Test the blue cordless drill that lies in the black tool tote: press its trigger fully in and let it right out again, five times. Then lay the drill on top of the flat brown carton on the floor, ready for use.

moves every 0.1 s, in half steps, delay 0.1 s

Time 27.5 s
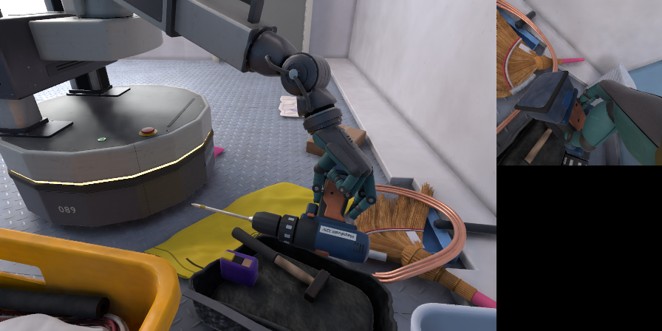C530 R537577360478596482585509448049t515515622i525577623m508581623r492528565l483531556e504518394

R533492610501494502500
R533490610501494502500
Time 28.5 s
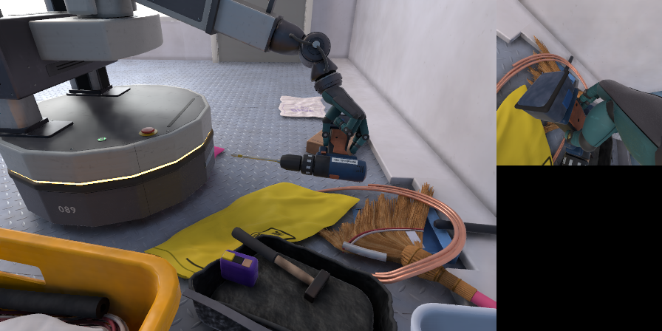C530 R554576416482596479590507456049t515515622i525577623m508581623r492528565l483531556e514516441

R533494608501494502500
R533494610501494502500
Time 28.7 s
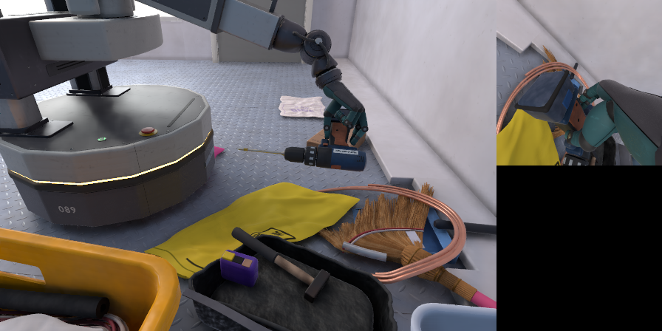C530 R558576428483596478591507458049t515515622i525577623m508581623r492528565l483531556e516517451

R533492608500494500500
R533492608500494500500
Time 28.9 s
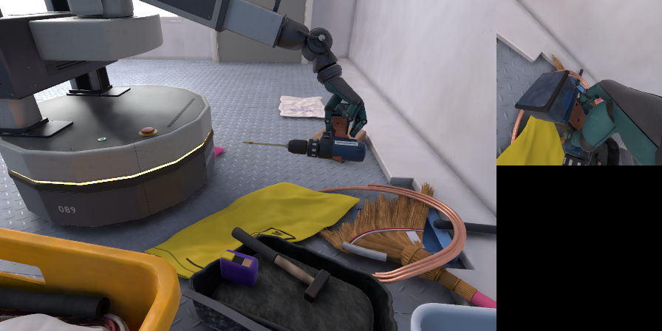C530 R561576439483596478591507460049t515515622i525577623m508581623r492528565l483531556e519517460

R533494608501494502500
R533494610501494502500
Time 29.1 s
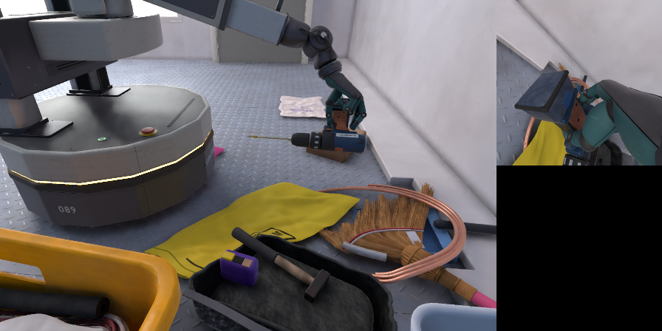C530 R565576450484596477592506462049t515515622i525577623m508581623r492528565l483531556e522517469

R534494609t503544481
R533494608500494500500
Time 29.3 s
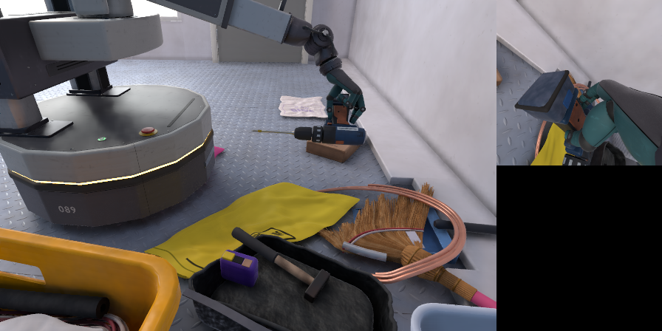C530 R568576462484596477593506464049t515515622i525577623m508581623r492528565l483531556e525517478

R533498608
R532502609500494500500
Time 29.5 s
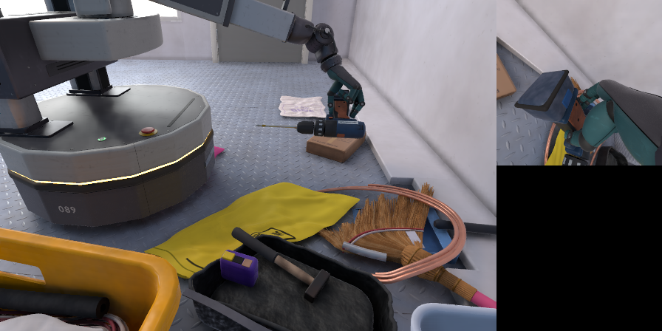C530 R572576473485596476594506466049t516515623i525577623m508581623r492528565l483531556e528517487

R532510606500494500500
R531516604503494501500
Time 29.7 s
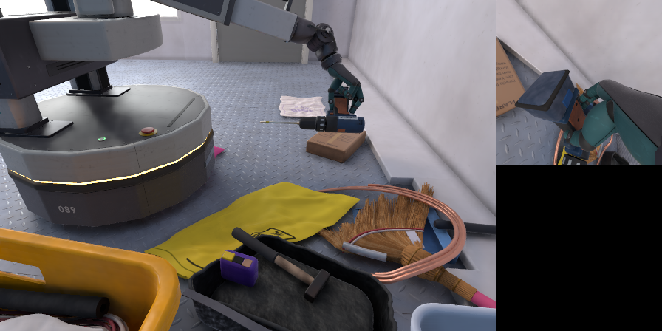C530 R576577484486596475594505467049t516515623i525577623m508581623r492528565l483531556e531518497

R530524603503494501500
R530528603500494500500
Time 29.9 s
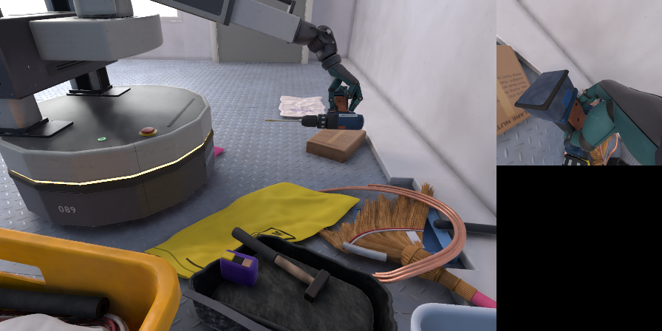C530 R579580495487596476595505469049t516515623i525577623m508581623r492528565l483531556e534520506

R532530601500494500500
R532530601
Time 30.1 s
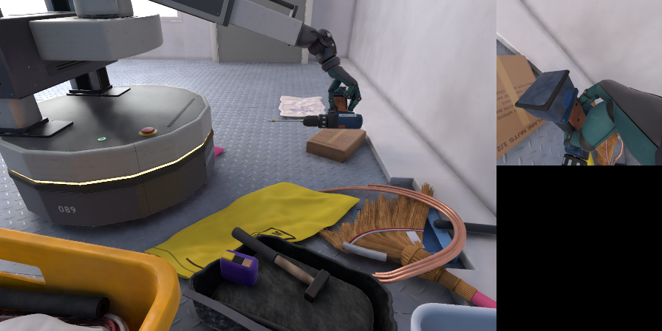C530 R582584506488596475596505471049t516515623i525577623m508581623r492528565l483531556e537524515

R529526594501496502500
R526524586500494500500
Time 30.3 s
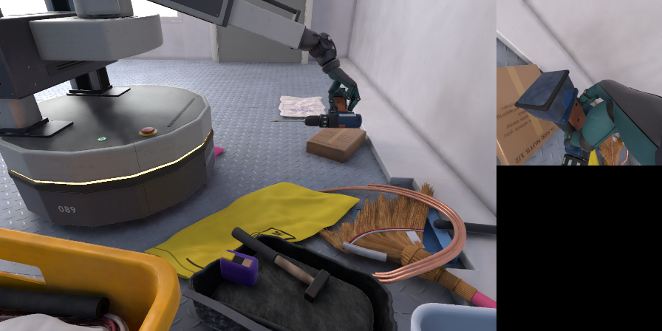C530 R586588517488596475596505472049t516515623i525577623m508581623r492528565l483531556e540527524

R521518570
R517516561500496500500
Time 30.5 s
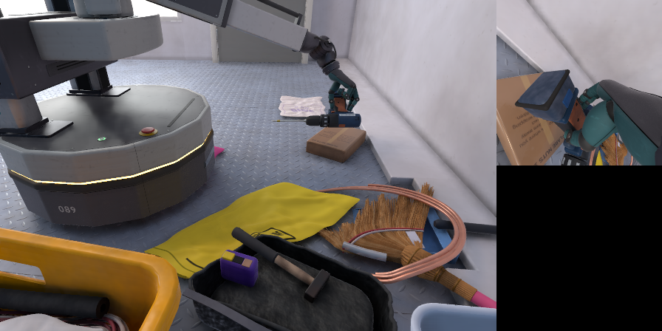C530 R588591525489596475597504474049t516515623i525578623m508581623r492528565l483531556e543531532

R514510546
R511506534501498502500
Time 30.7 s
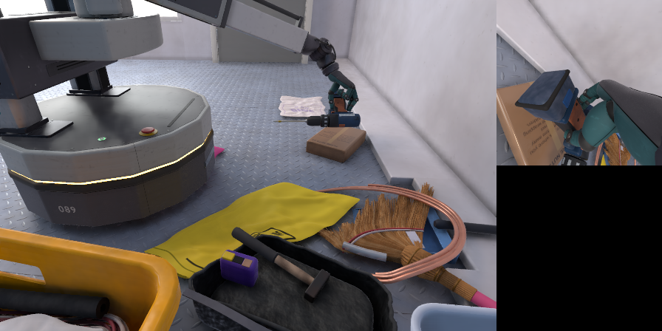C530 R590593531489596474597504475049t516515623i525578623m508581623r492528565l483531556e545533538

R507498517
hold
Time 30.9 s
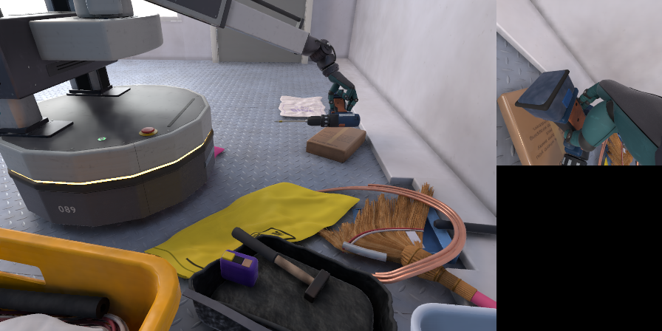C530 R591595534489596475597505476049t517515623i525578623m508581623r492528565l483531556e546534541

hold
R500492500
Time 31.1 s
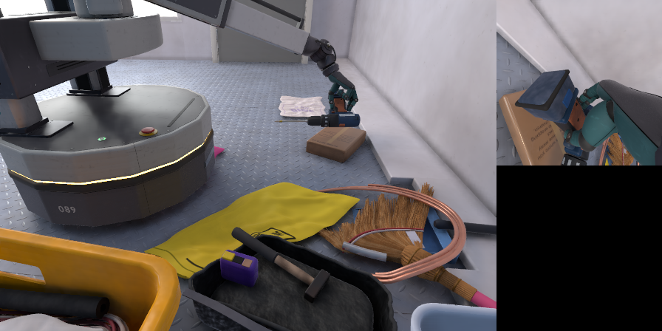C530 R591595534489596475597505476049t516515623i525578623m508581623r492528565l483531556e547535542

hold
Rt503545481
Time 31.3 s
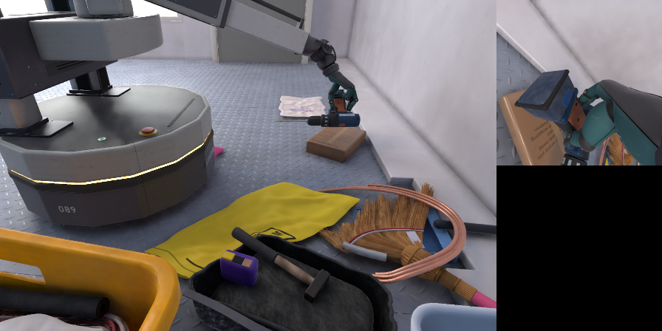C530 R591595534489596475597505476049t516515623i525578623m508581623r492528565l483531556e547535541

R500492500
R500490500
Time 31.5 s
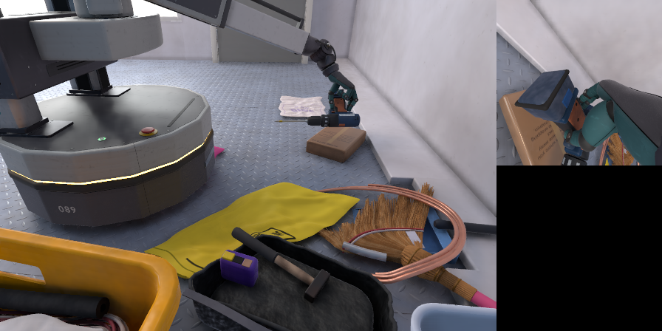C530 R591595534489596475597505476049t517515623i525578623m508581623r492528565l483531556e547535542

hold
hold
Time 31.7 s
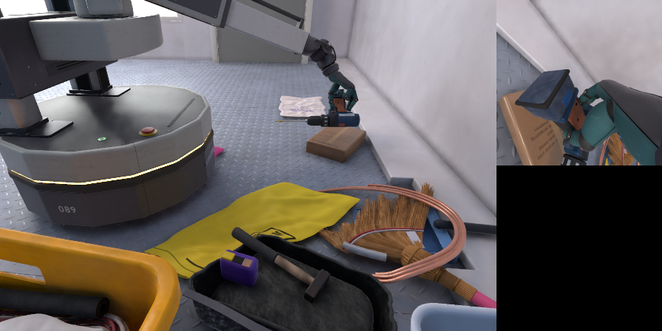C530 R591594534489596475597505476049t517515623i525578623m508581623r492528565l483531556e547534541

hold
R500506500
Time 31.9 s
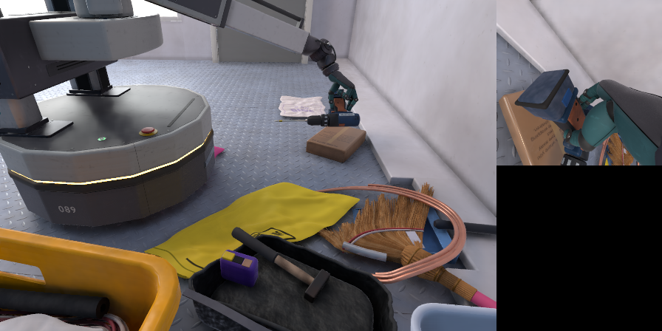C530 R591594534489596475597505476049t517515623i525578623m508581623r492528565l483531556e547534541

R500520500
R500536500
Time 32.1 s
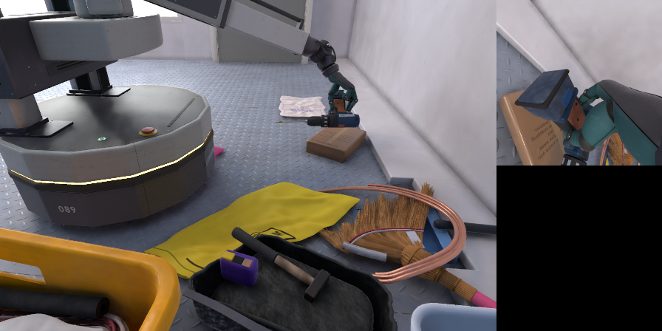C530 R591596534489596475597505476049t517515623i525578623m508581623r492528565l483531556e547535541

R500544500499498498500
R500548500
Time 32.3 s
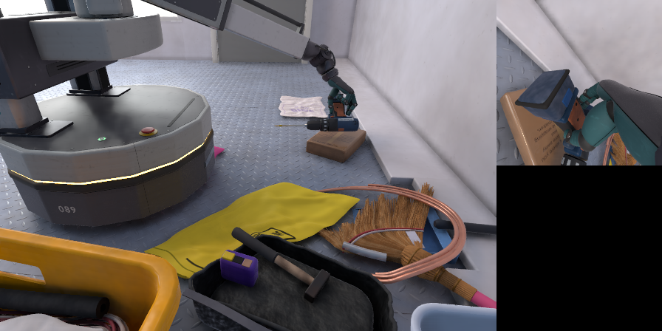C530 R591601534489596475597504476049t517515623i525578623m508581623r492528565l483531556e547539542

R500546500498500501500
R498538501
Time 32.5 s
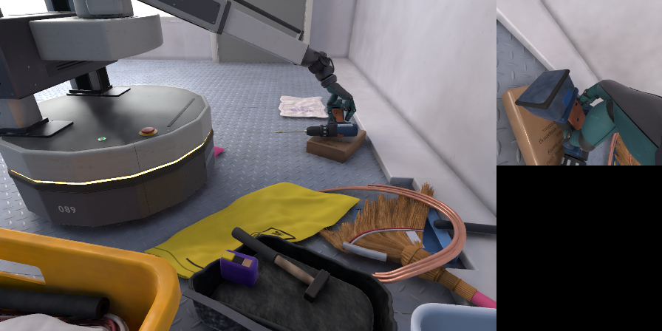C530 R591606534491596474597503477049t517515623i525578623m508581623r492528565l483531556e546544542

R498530501
R500522500
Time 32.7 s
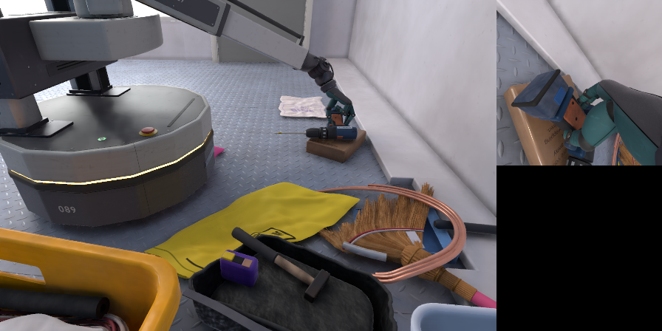C530 R591611534490596474597504476049t518515623i525577623m508580623r492528565l483531556e547549542

R499518498
R499516498
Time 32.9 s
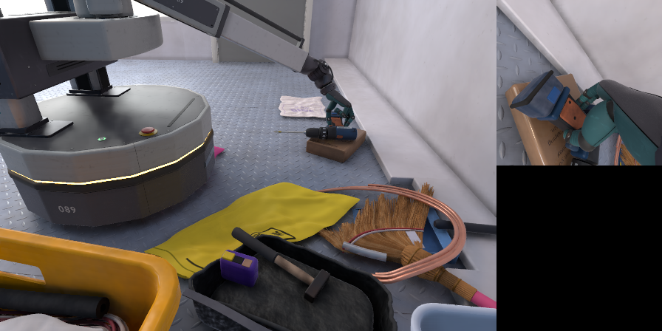C530 R591613534490596473597504476049t518514623i525577623m507580623r492528565l483531556e547551543

R500512500
R500508500
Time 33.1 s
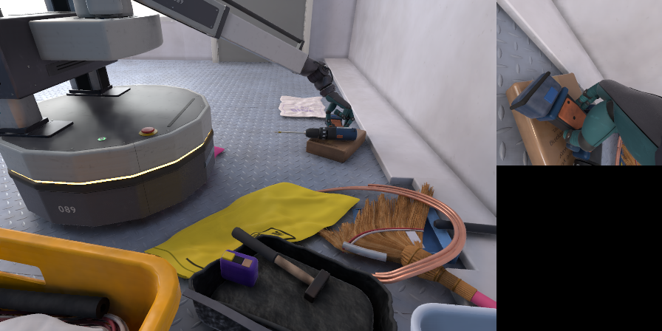C530 R591614534490596473597503476049t518514623i525577623m507580623r492528565l483531556e547553543

Rt501545481m498477493
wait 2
R500498500499500503500
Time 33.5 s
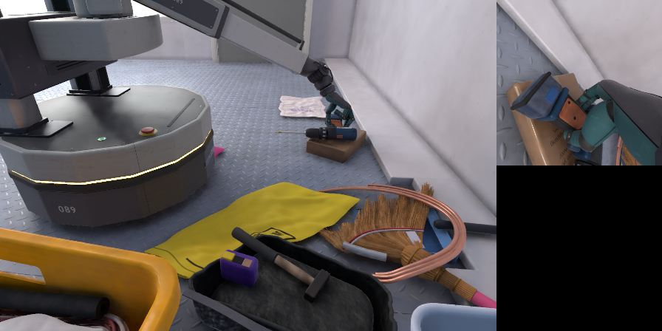C530 R591614534490596473597503476049t517514623i524577623m506580622r492528565l483531556e547553543

hold
hold
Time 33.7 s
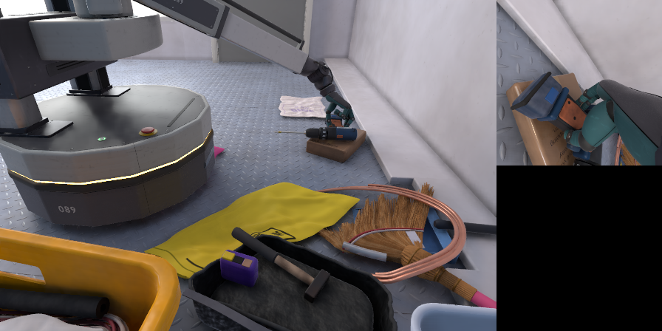C530 R591614534489595472597504476049t517514623i524577623m506580622r492528565l483531556e547553543

R500498500503500501500
R500496500501500502500
hold
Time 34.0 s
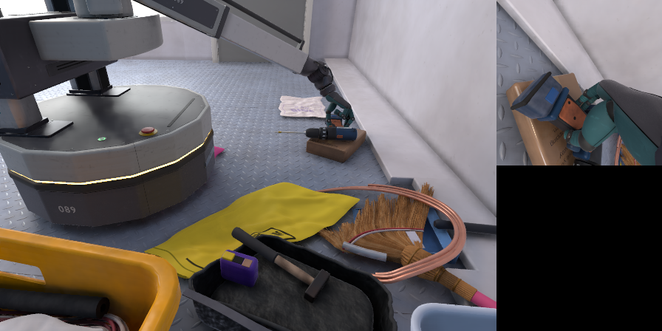C530 R591614534490596472597504476049t517515623i524577623m506580622r492528565l483531556e547553543

hold
R500498500
R500500500500500500500t499535489i498482497m500483496
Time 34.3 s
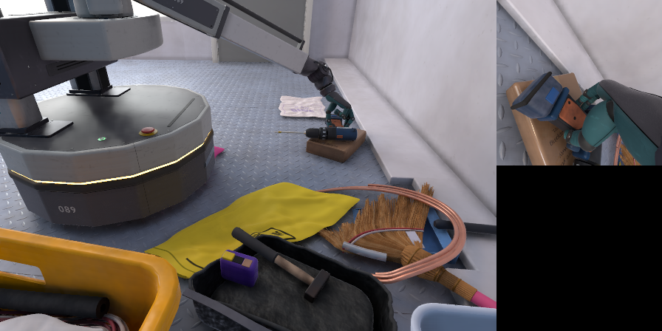C530 R591614534489595472597504476049t517515623i524577623m506580623r492528565l483531556e548553543

Rt499510498i499495499m500495499r500500499
Rt500499500i500501500m500501500r501500500l501500500
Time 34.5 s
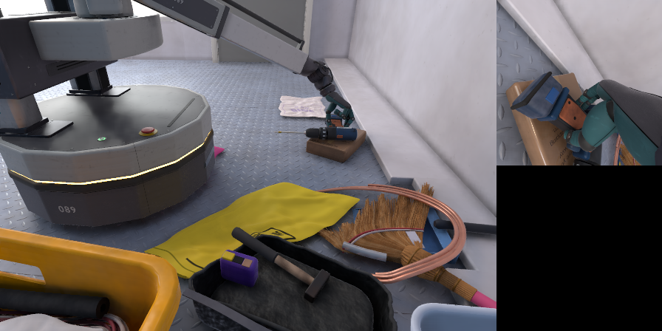C530 R591614534490595471597503476050t516514623i524577623m506580623r492528565l483531556e548553544

Rr499500500l500500499
Rm500501500r499500500l499500500
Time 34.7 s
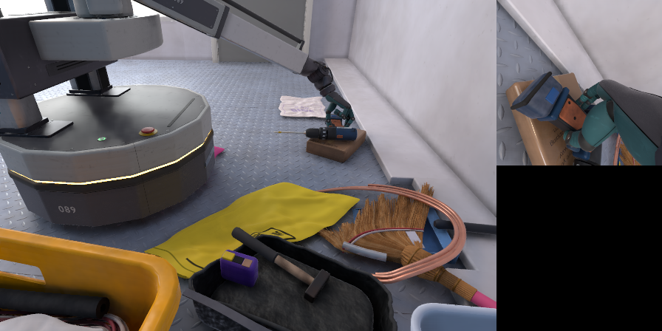C530 R591614534490595471597503476053t517512623i524579623m506582622r493528565l484531556e547553544

Rt500500499i500501500l500500501
Rt500498499i500503500m500503500l500500501
Rt500494499i500507499m500507500r500500503l500500502
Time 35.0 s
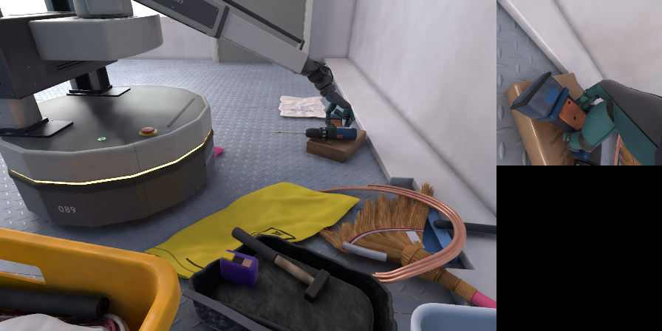C530 R591614534489595472597504476054t517512623i524579623m506583623r492528565l483531556e548553544

Rt499493500i500508500m500510501r500501506l500500508
Ri500507500m500509500l500500506
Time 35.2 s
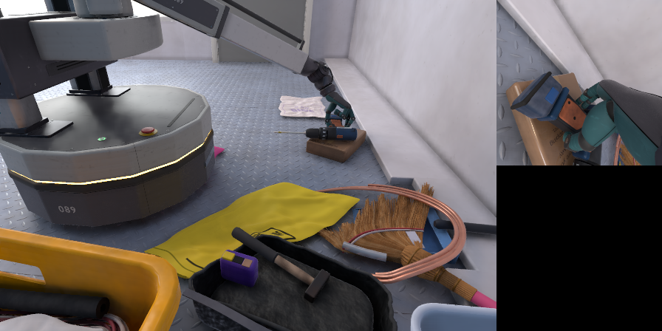C530 R591614534489595472597504476060t517509622i524582623m506585623r492528566l483531557e548553544

Rt499499500m500504500r500503506l500501509
Rt499501500i500501500r500502505l500501504
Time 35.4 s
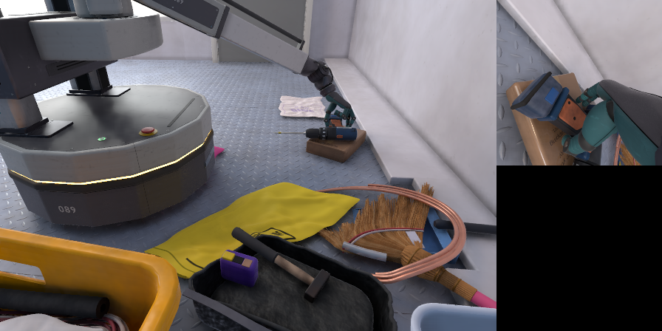C530 R591614534489595472597504476070t516505622i524588623m506592623r492529571l483531562e548553544

Rm500498500
Rt500501500m500497500r499501503l500501502
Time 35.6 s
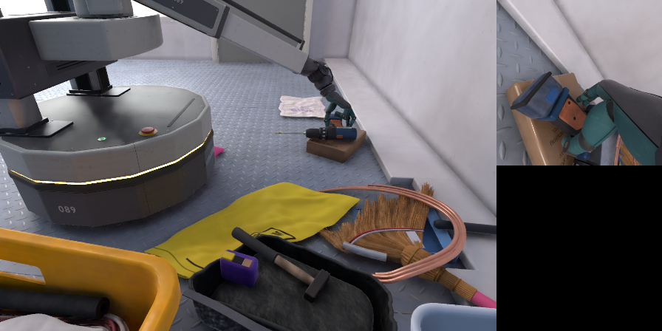C530 R591614534489595472597504476071t515505622i524589623m506593623r492531574l482531566e548553544

Rt500501500m500497500r500500503l500501505
R500498500502500499500t500496500i500504499m500502500r500500502
R499494498504500499500t500493500i500507498m500507500
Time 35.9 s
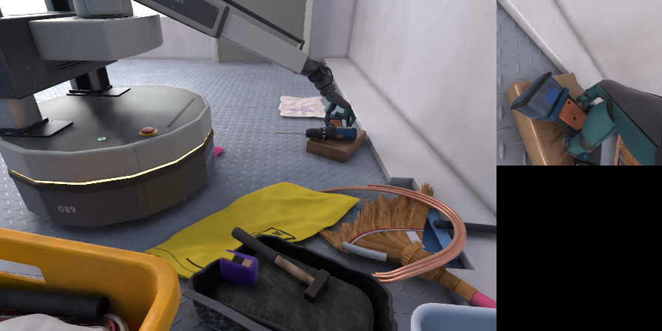C530 R591614534489595472597504476069t515506622i524589623m506591623r491531577l482532568e548553544

R499484496506500498500t500490500i500509498m500510500
R498464494m500506500
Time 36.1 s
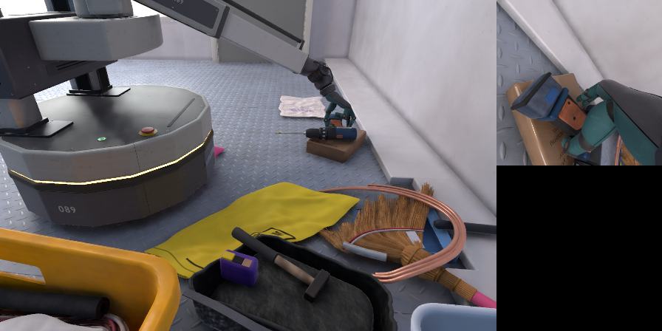C530 R591614534490596473597504476076t515502622i524593622m506594623r492531578l482532570e547552543

R499444496503500498500m500503500
R499426496
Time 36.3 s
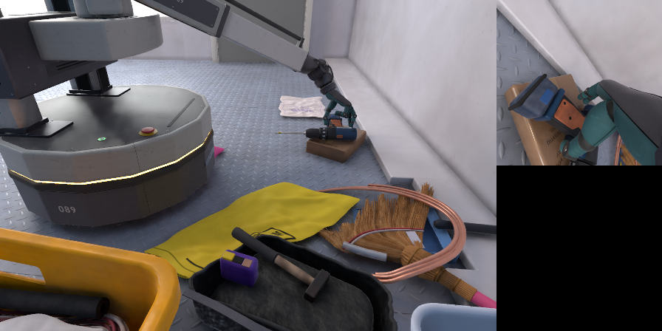C530 R591611534490596474597503476087t515497622i524598621m506599623r492531578l482532570e547549542

R499416496
R498420497
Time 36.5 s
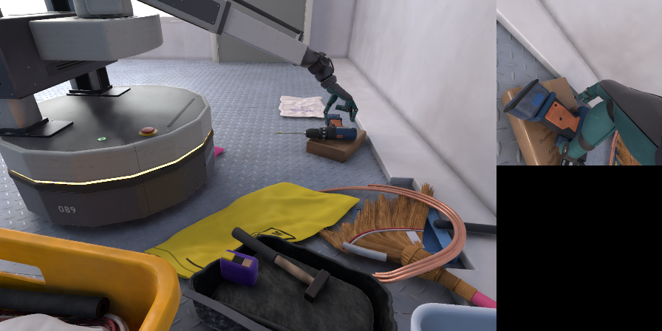C530 R591603534491597475597503476089t515496622i524599621m506600623r492531578l482532570e546543541

R499428498
R499444498
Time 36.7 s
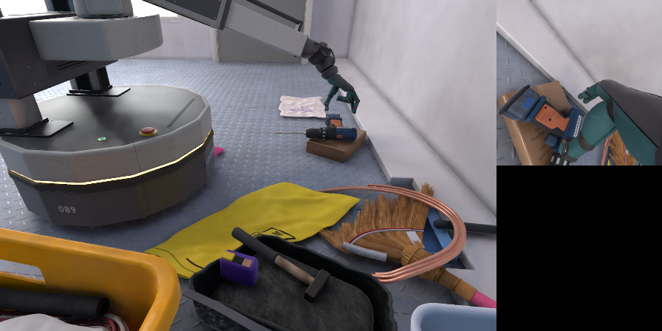C530 R591595533491597475597503476089t515495622i524599621m506600623r492531578l482532570e545535540

R502462499
R502480499
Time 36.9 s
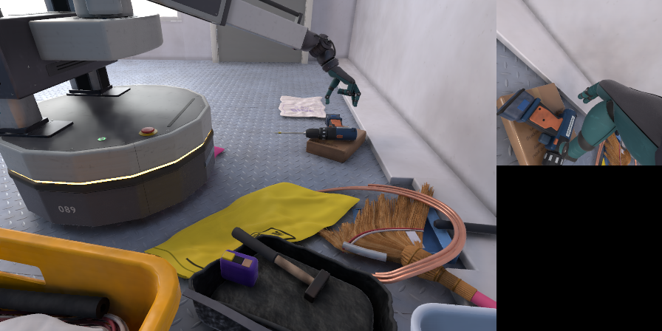C530 R590588533491597475597503476089t515495622i524599621m506600623r492531578l482532570e545529540

hold
hold
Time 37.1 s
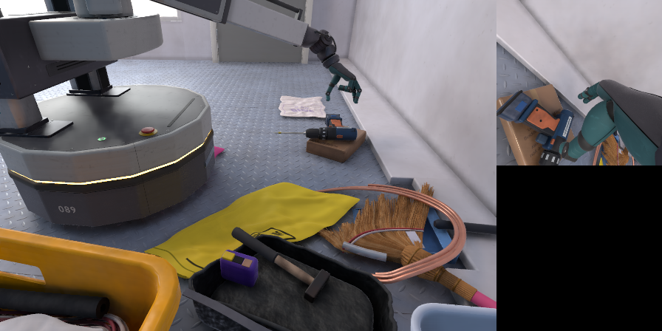C530 R591586533491597475597503476089t515495622i524599621m506600623r492531578l482532570e545527540

hold
hold
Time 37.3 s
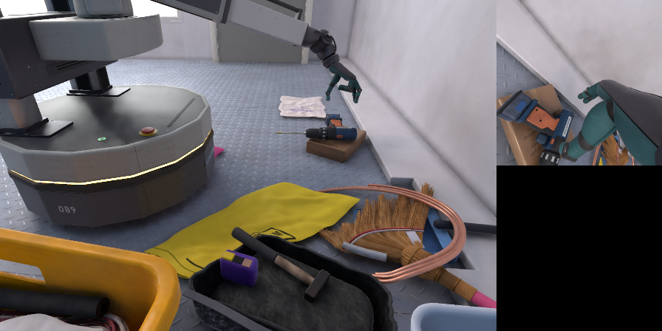C530 R591586533491596475597503476089t515495622i524599621m506600623r492531578l482532570e545527540

hold
hold
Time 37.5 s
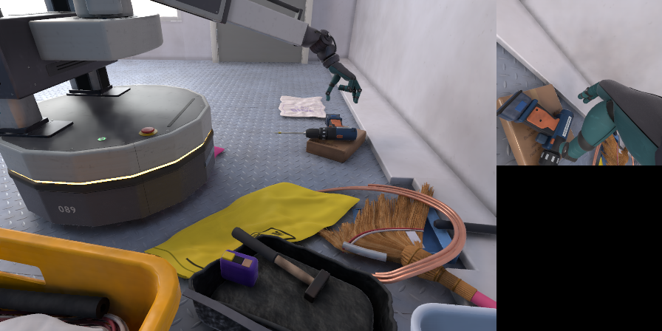C530 R591586533491596475597503476089t515495622i524599621m506600623r492531578l482532570e545527540

hold
R500500500
